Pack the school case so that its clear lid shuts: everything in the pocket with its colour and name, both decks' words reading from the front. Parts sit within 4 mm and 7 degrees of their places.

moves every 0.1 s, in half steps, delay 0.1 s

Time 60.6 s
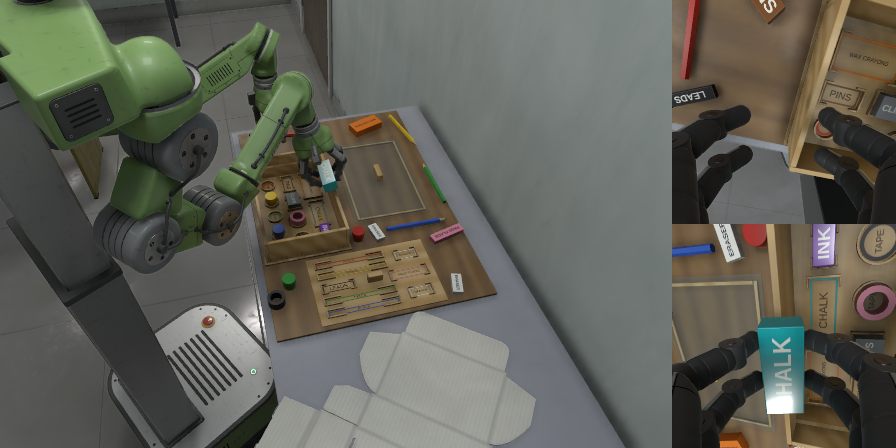C548 R485705472526596506406527481029t518476646i518521647m482522647r482477647e432674411 L450704515500600500543500410052t519534647i518466647m482466647r482534646e383665485

R473560462
R489568484
R498556496
R498534499
R498514499
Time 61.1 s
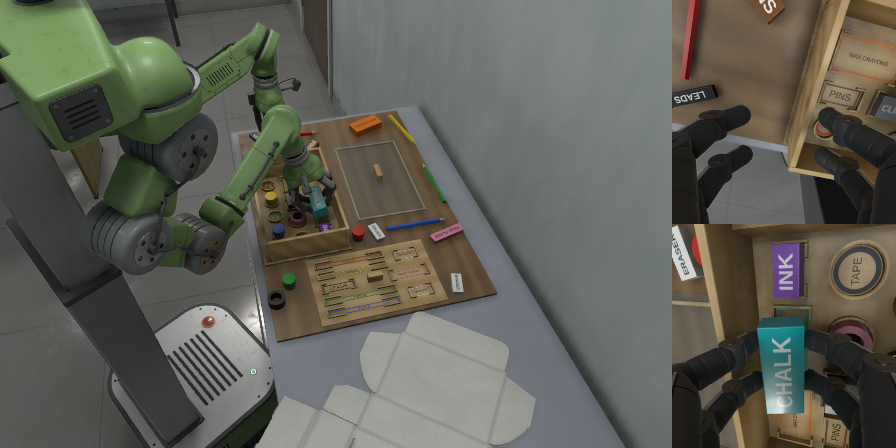C548 R481720466526596507406527478029t518476646i518521647m482522647r482477647e424681400 L451704515500600500543500410052t519534647i518466647m482466647r482534646e383665485

hold
hold
hold
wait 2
R498500499 L498500499
L500500497
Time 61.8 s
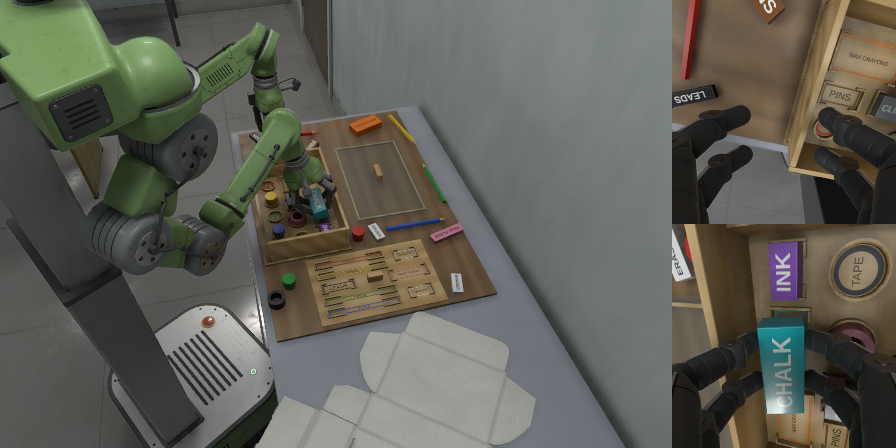C548 R481721466526596507406527478029t518476646i518521647m482522647r482477647e424682399 L451704515500600500543500410052t519534647i518466647m482466647r482534646e383665485

hold
hold
hold
R498506499502500497500
R497514498504502495500
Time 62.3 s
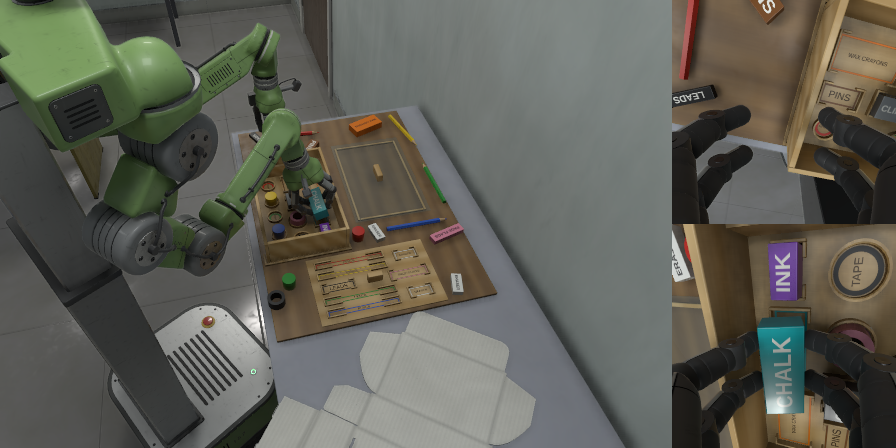C548 R481722466527596507407528478029t518476646i518521647m482522647r482477647e424682399 L451705515500600500543500410052t519534647i518466647m482466647r482534646e383665485

R497516498
R496516499
R497514500
R498510499
Rt500510496i499486495m499485495r499516494
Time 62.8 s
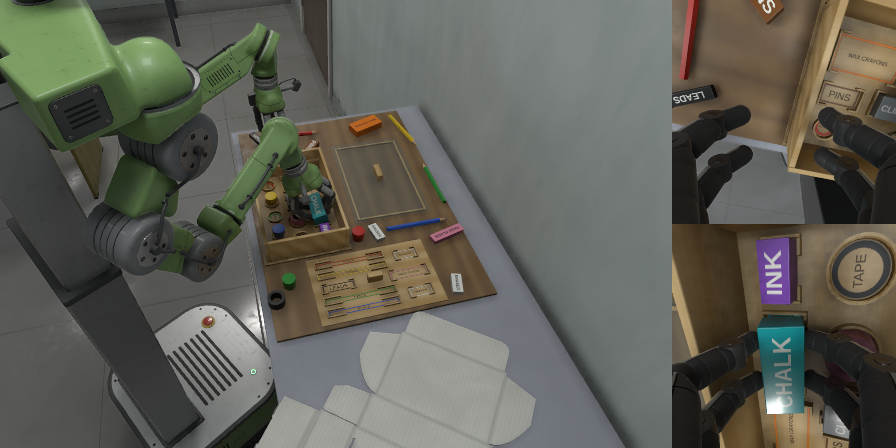C548 R481726466528596508407529479029t518476646i518521647m482522647r482477647e423684397 L451704515500600500543500410052t519534647i518466647m482466647r482534646e383665485

hold
Ri499486496m499485495r499515495
hold
Rt500507498i499489497m499489497r499511497 Lt500502500i500498500m500498500r500502500
Rt500502499i500496499m500496499r500504499
Rt500499500i500501500m500501500r500499500
Rt500499500i500501500m500501500r500499500
Rt500498500i500502500m500502500r500498500
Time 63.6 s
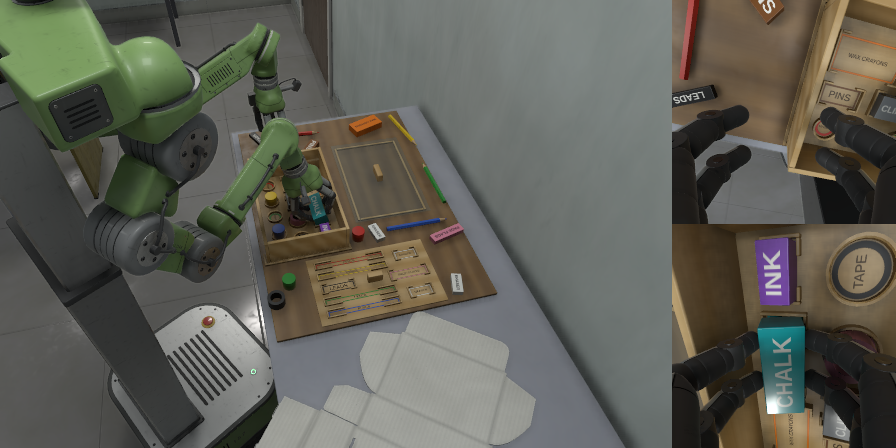C548 R481726466528596508407529479032t518475646i518523647m482524647r482476646e423684397 L451704515500600500543500410055t519536647i518465646m482464647r482535646e383665485

Rt500498500i500502500m500502500r500498500
hold
hold
Rt500501500i500503500m500502500r500499500 L499500502
R500488500t500500501 L494500511
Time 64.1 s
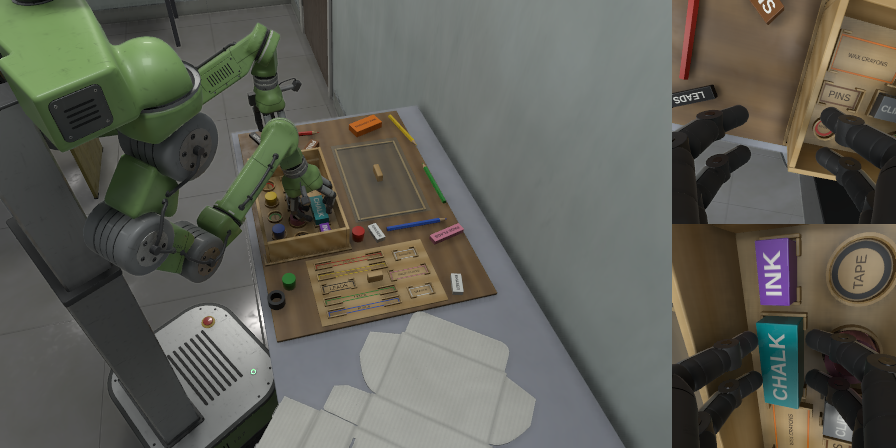C548 R481726466528596508407529479036t518473646i518525647m482526647r482473647e423684397 L451704515500600500543500410055t519536647i518464646m482464647r482536646e383665485

R499474502 L489498524500498500500
R502452507499504502500 L482498547498492499500
R508434516498510503500 L476498567498486499500
R519428537498516506500 L469500587498478499500
R530434556500518507500 L465500596498470499500
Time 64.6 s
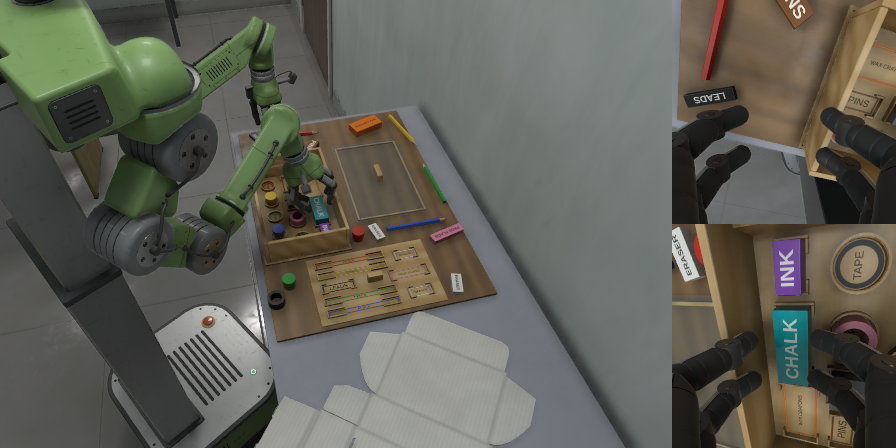C548 R482717467527596506406528482039t518473647i518528647m482527647r482473647e426681401 L447704524500600499548499412055t519536647i518464646m482464647r482536646e383665489

R543448566498520509500 L462500602498464499500
R552464557498522509500 L462498602497460498500
R562478524500522507500 L464498601498458496500
R568488484501522508500 L462498599500456497500e504488551
R563494447501522508500 L462496599500456497500e503482555
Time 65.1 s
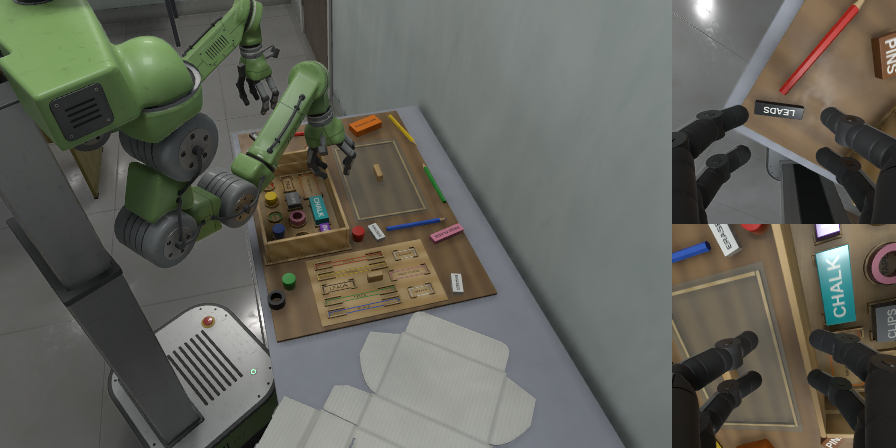C548 R494705481520598500402520500039t518473647i518528647m482527647r482473647e440671422 L438705552503600496575495434055t519536647i518464646m482464647r482536646e384664501

R549498426501522508500 L463496598501458496500e505488559
R511500416501522508500e494506468 L463500598501462496500e503492562
R475498418500522507500e473512459 L465498599502464497500e501494536
R450498430500518507500e458510456 L467498590501470498500
R445498440501514506500e456504459 L472496577501478498500e503488535
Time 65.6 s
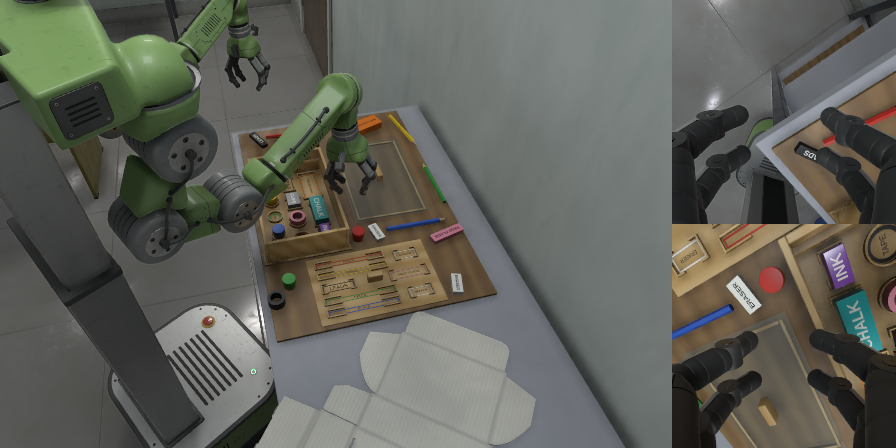C548 R501704463512599498403512521039t518473647i518528647m482527647r482473647e441671416 L429705579507600497594492466055t519536647i518464646m482464647r482536646e384660517

R456500459499508504500 L482496554501486498500
R472500474498504503500 L489498532
R487500488 L496498515503498500500
hold
hold
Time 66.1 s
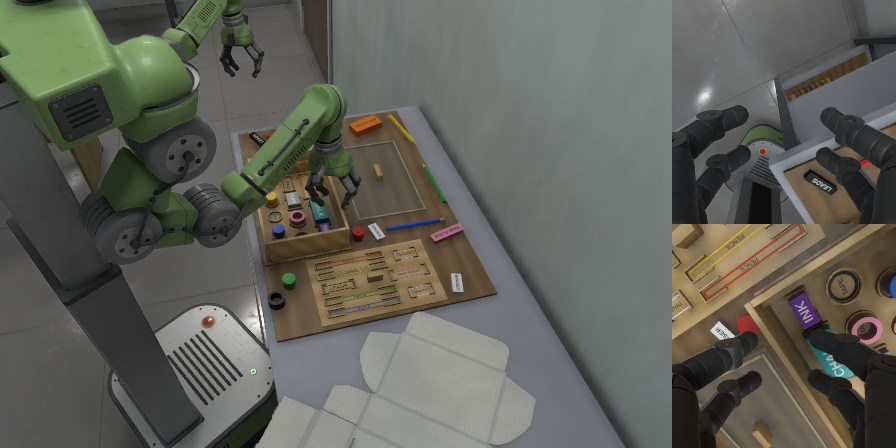C548 R492704453508600497404509528039t518473647i518528647m482527647r482473647e432671408 L424705593508600498597491478055t519536647i518464646m482464647r482536646e385657526

R498500496
hold
hold
hold
hold
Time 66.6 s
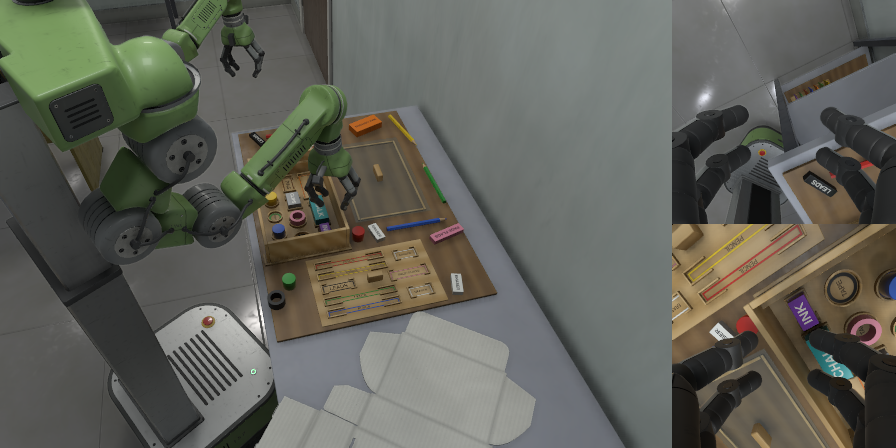C548 R492704453508600497404509528039t518473647i518528647m482527647r482473647e432671408 L424704593508600499597491478055t519536647i518464646m482464647r482536646e385657526

hold
R500500497 L501498496
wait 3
B500501497
B501505490
B502510478
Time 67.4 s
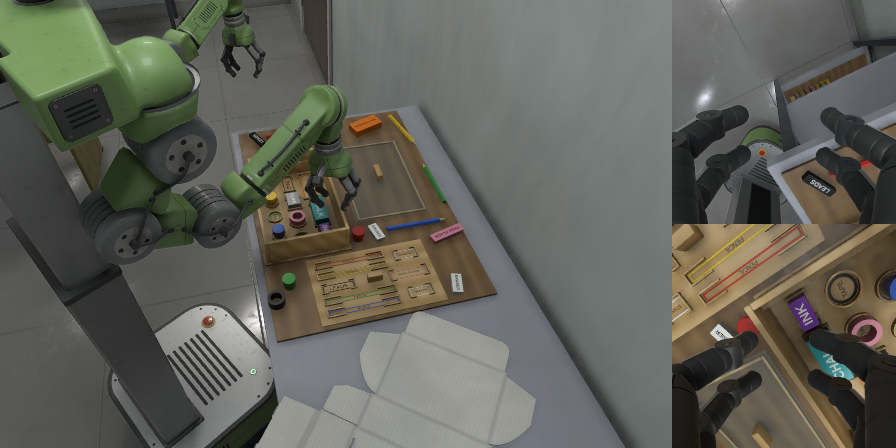C548 R492704452508600497405509529039t518473647i518528647m482527647r482473647e432671408 L426704592508600499597492477055t519536647i518464646m482464647r482536646e385657526

B502515467
B503519456
L496500499 B504524447
B505528439
B505530432
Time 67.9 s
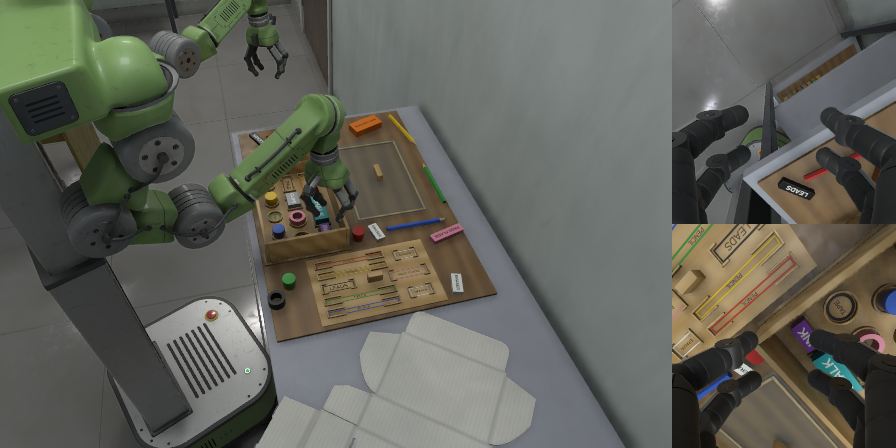C548 R489704443508600496410509543039t518473647i518528647m482527647r482473647e425671408 L445704591508600497592492462055t519536647i518464646m482464647r482536646e394657531

B506532426
R498500499 B507534423
B507535422
B507534422
B507534424
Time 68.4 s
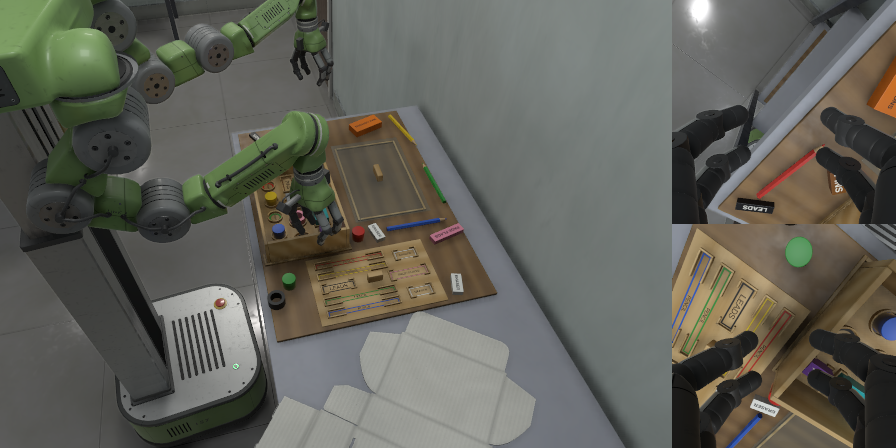C548 R481704427506600494426509566039t518473647i518528647m482527647r482473647e410671412 L480705583507600495578492438055t519536647i518464646m482464647r482536646e413657539

B506532427
B505530433
B505527439
B504523447
B503519457
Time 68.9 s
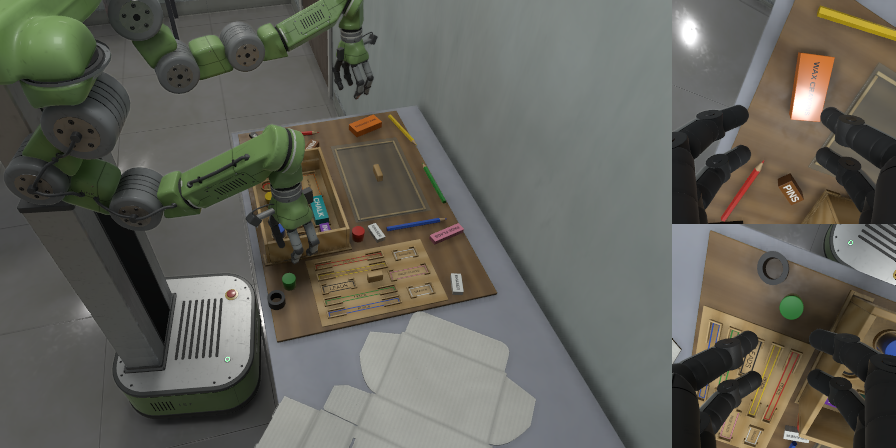C548 R470704416505600493445509583039t518473647i518528647m482527647r482473647e397671419 L508705566505600493560491420055t519536647i518464646m482464647r482536646e434657541

B502514468
B501509479
B501504490
hold
hold
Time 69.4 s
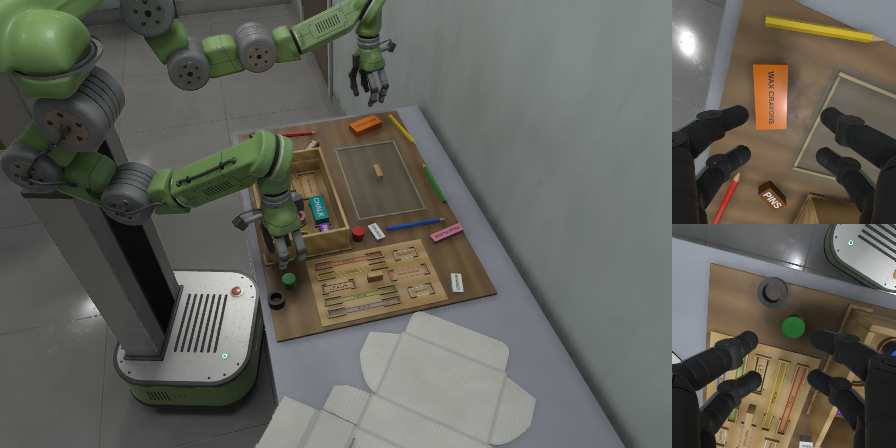C548 R466704412504600492452509588039t518473647i518528647m482527647r482473647e392671423 L517705559505600493553492415055t519536647i518464646m482464647r482536646e442657540

hold
hold
hold
R499504504t500505500i500494500m500494500r500504500 L495502507
R499512508t500506500r500505500 L493510511
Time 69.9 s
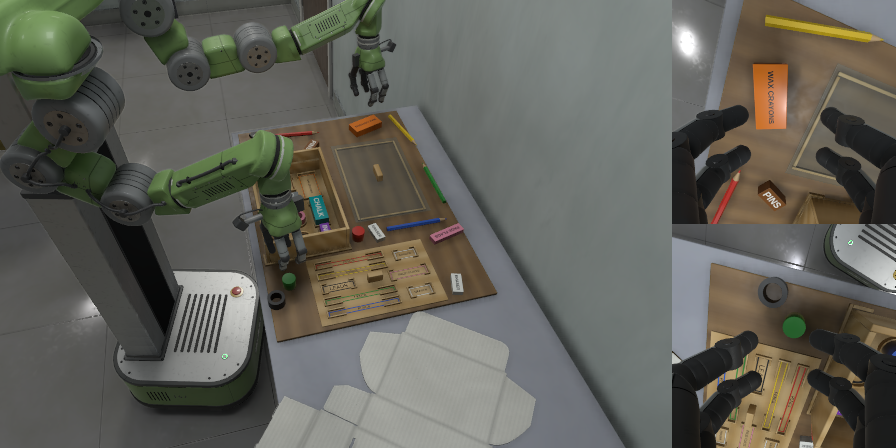C548 R466705413504600492452509587037t518474647i518527647m482527647r482473647e392671423 L517705559505600493553491415055t519536647i518464646m482464647r482536646e442657540

R499528508i500494500r500505500 L495532509
R499546504t500502499i500497499m500497499r500502500 L497552505
R498554500t500506498i500491497m500491497r500507498 L496562503
R500552500t500501500i500499500m500499500r500502500e490526501 L498560500500498500500
R498538500 L498546498
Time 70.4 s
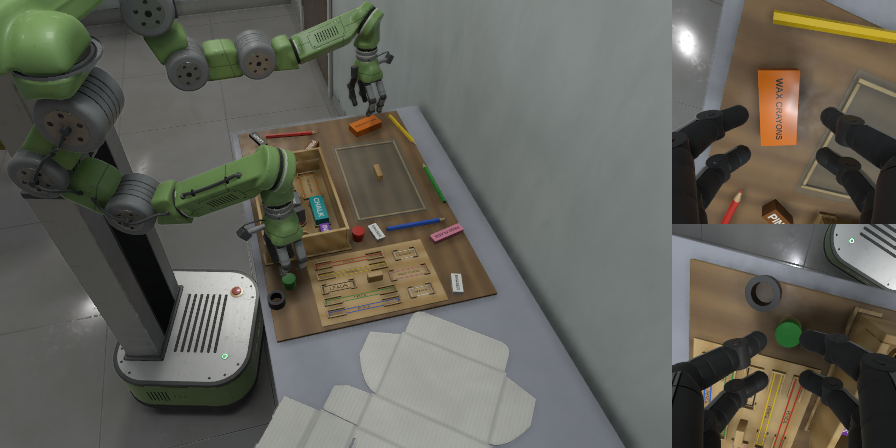C548 R466715414504600492452509587021t518481646i518518646m482518646r482480646e391678423 L516717561504600493553492415055t519536647i518464646m482464647r482536646e441663541

R496524501 L498526498
R498510498 L496510501
hold
hold
L500498498
L500500498
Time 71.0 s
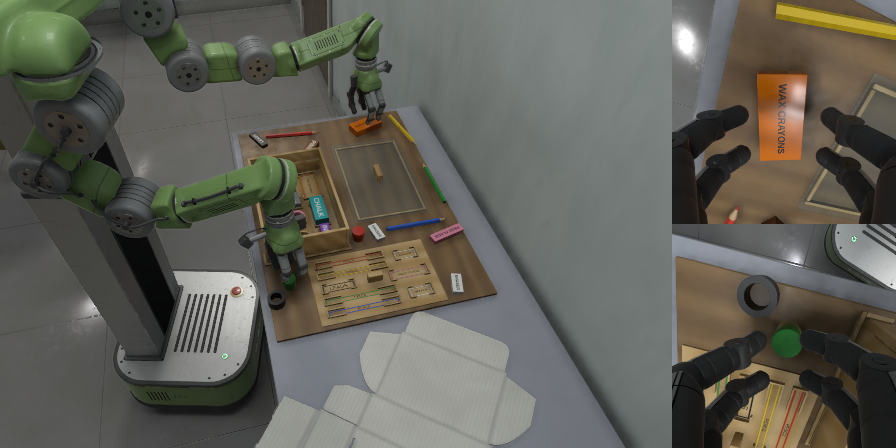C548 R466720414504600492452509587024t518480647i518520647m482520647r482480646e390681423 L516722561505600493553491416055t519536647i518464646m482464647r482536646e440666540

L498512498
L496524499
L496532499
L498532498
L498524498
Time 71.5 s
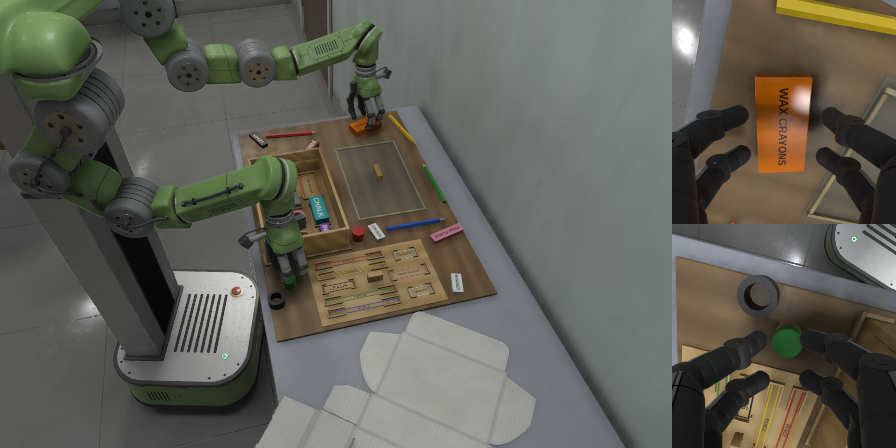C548 R466720414504600492452509587024t518480647i518520647m482520647r482480646e390681423 L516728561504600493553492416055t519536647i518464646m482464647r482536646e440668540

L498516500
L498508498
hold
hold
hold
Lt500495500i500505500m500505500r500495500
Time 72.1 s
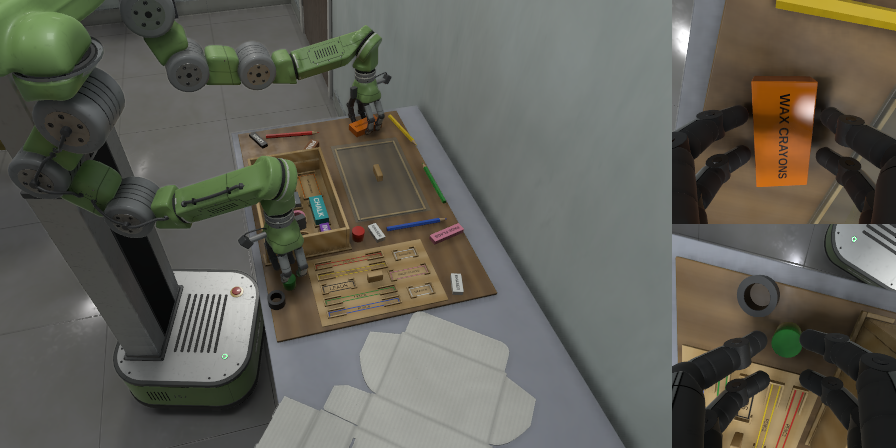C548 R466720414504600492452509587024t518480647i518520647m482520647r482480646e390681423 L516731561505600493553491416055t519536647i518464646m482464647r482536646e440670540

hold
Lt500495500i500505500m500505500r500495500
Lt500495500i500505500m500505500r500495500
Lt500495500i500505500m500506500r500495500
Lt500495500i500505500m500506500r500495500
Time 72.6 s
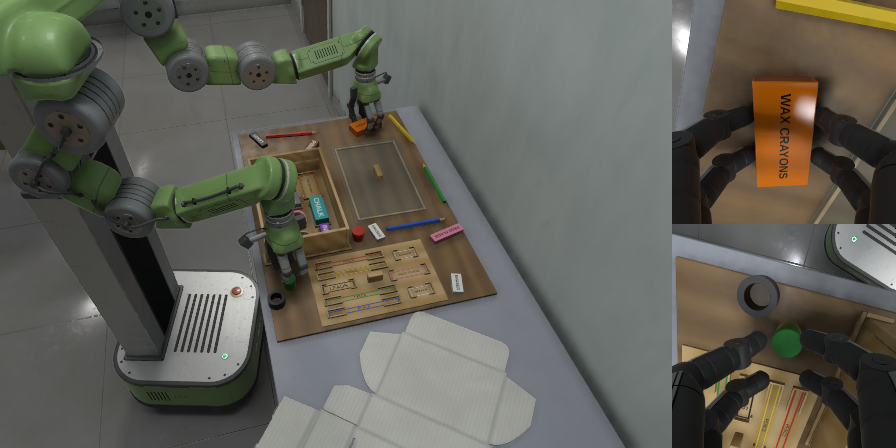C548 R466720414504600492452509587024t518480647i518520647m482520647r482480646e390681423 L516731561505600493553491416043t519529647i518470647m482470647r482529647e440670540

Lt500497499i500503499m500504499r500497499
Lt500494498i500509498m500510497r500491498
Lt500490497i500515496m500515495r500485496
L498498500t500489497i500516496m500516496r500484496
L498490500m500515496r500485496
L498480498
L495460493498496498500
L490438483498490498500
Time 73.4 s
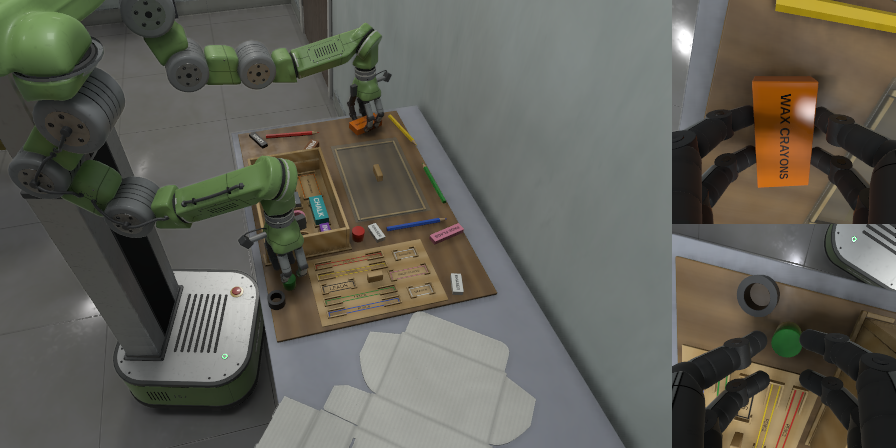C548 R466720414504600492452509587024t518480647i518520647m482520647r482480646e390681423 L516729560505600493554491416040t519528646i518472646m482472647r482528646e440669540

L485428464498480498500
L476432441495474497500
L467442422493468495500
L461454408493460495500
L460466399493456495500
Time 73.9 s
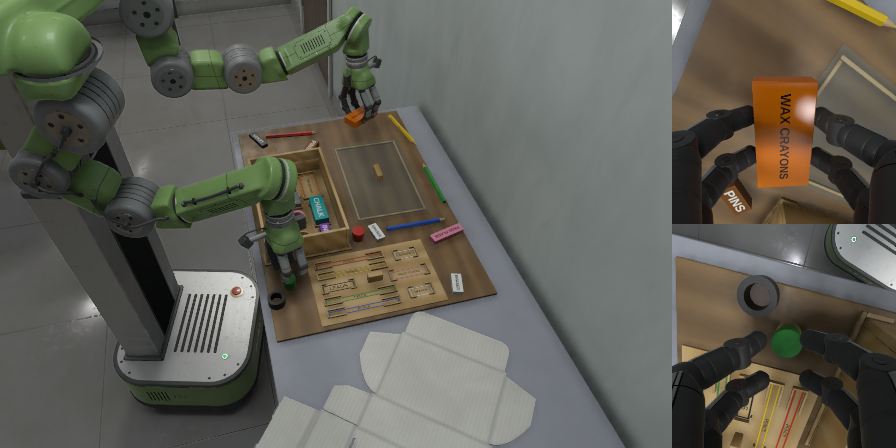C548 R466720414504600492452509587024t518480647i518520647m482520647r482480646e390681423 L510712546511599491571485431040t519528646i518472646m482472647r482528646e433669535

L457476395493454493500
L457484395493452493500
L457490393493450491500
L457496393495450491500
L455498393495452491500
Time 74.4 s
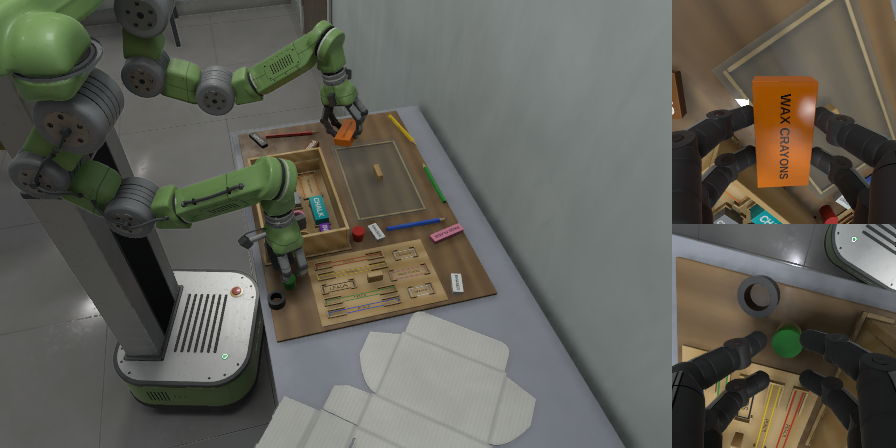C548 R466720414504600492452509587024t518480647i518520647m482520647r482480646e390681423 L499707516524597494593475473040t519528646i518472646m482472647r482528646e414680522

L455498395497454490500
L453500397499456492500
L448500416499462492500
L438498446497468494500
R498498502 L429510480497474496500
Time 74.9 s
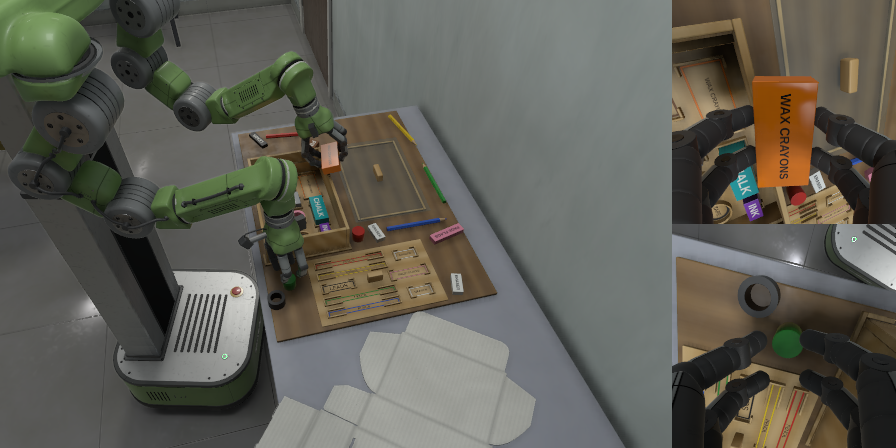C548 R466720414504600492452509587024t518480647i518520647m482520647r482480646e390681423 L487707493533594503594467507040t519528646i518472646m482472647r482528646e405685516

L427526510499476496500
L442546520499482496500
L470566514500490498500
L489566506
L498546500
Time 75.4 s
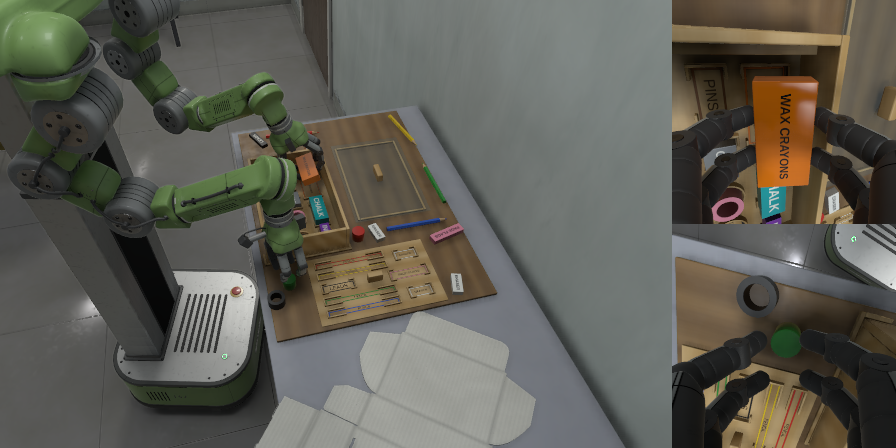C548 R466720414504600492452509587024t518480647i518520647m482520647r482480646e390681423 L474720495535593508591464522040t519528646i518472646m482472647r482528646e389692522

L498524500
L498508500
hold
hold
hold
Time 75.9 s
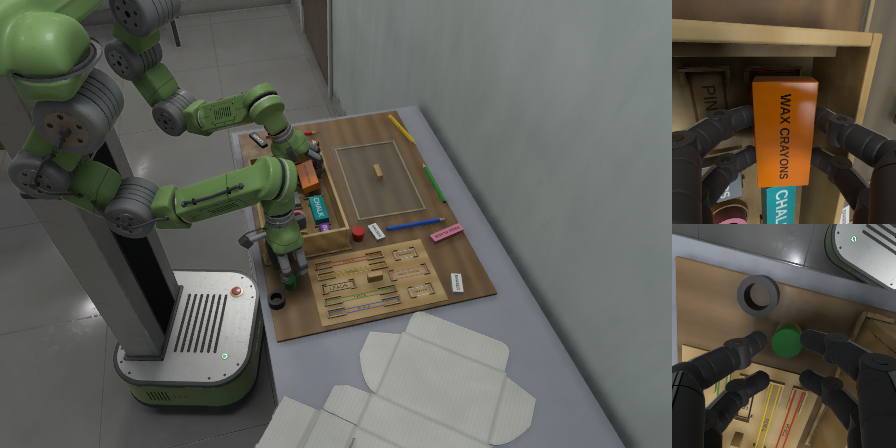C548 R466720414504600492452509587024t518480647i518520647m482520647r482480646e390681423 L474723495535593508591464522040t519528646i518472646m482472647r482528646e388693522

L498500502
hold
L498498502
hold
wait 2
R498512500 L498506498
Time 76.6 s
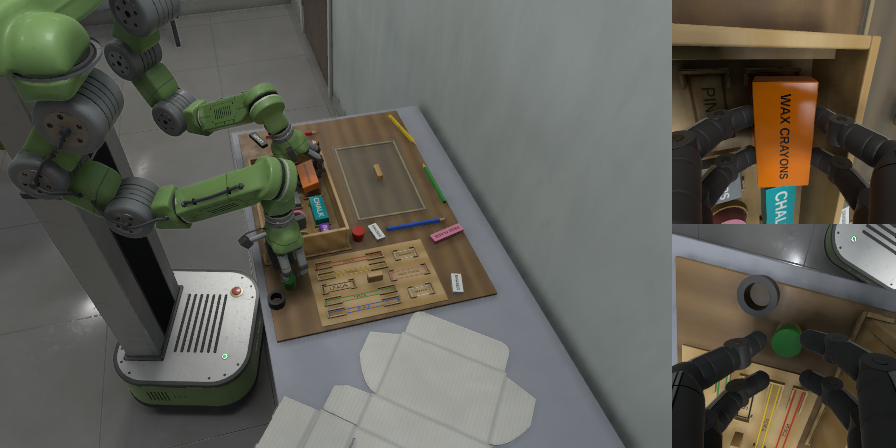C548 R466720414504600492452509587024t518480647i518520647m482520647r482480646e390681423 L474723495535593508591464522040t519528646i518472646m482472647r482528646e388693522

R498526500500502498500 L496514499500500502500
R498534500 L496518501
R498532500 L498518500
R498526500 L498514500
R498516500 L498508500
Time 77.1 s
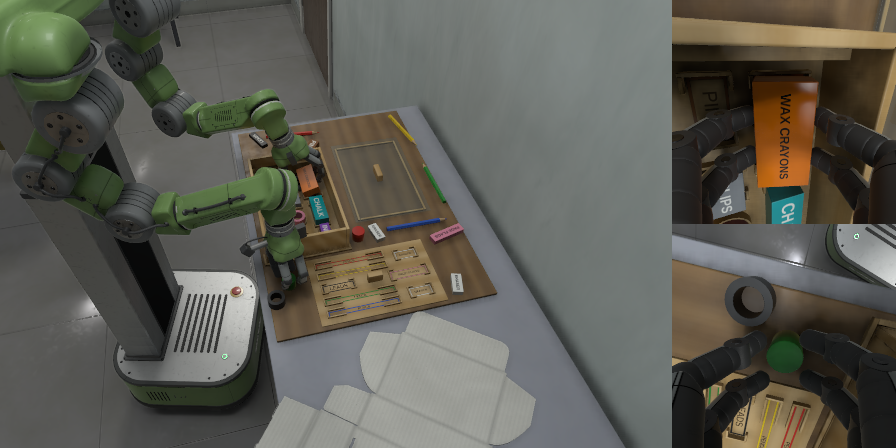C548 R466728414504600492453509588024t518480647i518520647m482520647r482480646e389685423 L474728495534594508591465522040t519528646i518472646m482472647r482528646e388695523

hold
hold
R498500500
hold
Rt500503500i500497500m500496500r500502500 L498500500t500492498i500511497m500511497r500489497
